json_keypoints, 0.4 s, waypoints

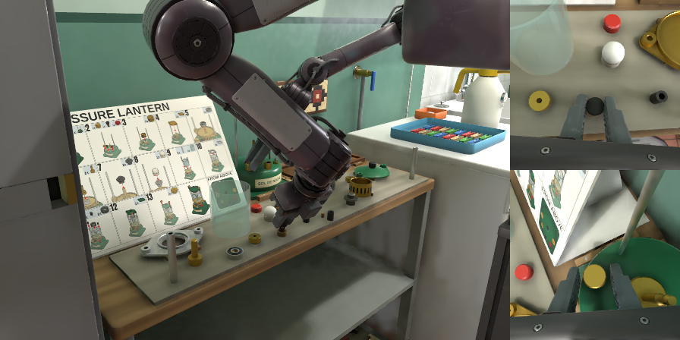R 546 76 90, 22 54 -81, 93 -38 0, 34. L 314 183 44, 58 -8 -81, -14 -99 0, 20. Base. Camera -243 740 433, 72 -61 -33, -65 -76 0
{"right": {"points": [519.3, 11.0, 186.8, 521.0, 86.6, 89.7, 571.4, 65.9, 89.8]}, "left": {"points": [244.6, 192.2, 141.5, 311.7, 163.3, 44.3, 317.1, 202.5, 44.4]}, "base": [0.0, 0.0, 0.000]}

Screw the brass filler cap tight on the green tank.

{"right": {"points": [492.0, 32.2, 186.6, 532.5, 93.1, 89.3, 558.6, 62.2, 89.3]}, "left": {"points": [245.0, 192.3, 140.6, 312.6, 165.7, 43.5, 317.3, 200.2, 43.6]}}
